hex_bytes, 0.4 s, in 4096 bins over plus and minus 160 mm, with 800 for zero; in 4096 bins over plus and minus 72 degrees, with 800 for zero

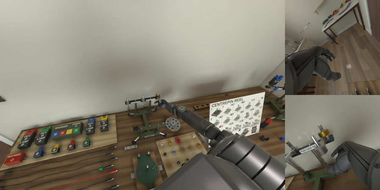R 100 608 536, -91 41 10, 11 0 99, 20, tips 13 17 104, 13 62 105, 6 36 62, -8 34 54, -18 33 48. L -801 432 -70, 0 100 -1, 82 0 57, 44, tips 12 -11 105, 20 -67 105, 6 -68 105, -8 -34 55, -18 -33 50. Base. Head -30 43. Camera 1541, 0 68 73, 100 0 0

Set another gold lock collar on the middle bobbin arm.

8898AE6B780078586CB347FD7D38017FF82880080080080080080280C8057F9811800800800800800800731800800800800800800800800800800800800800800800800800800800800
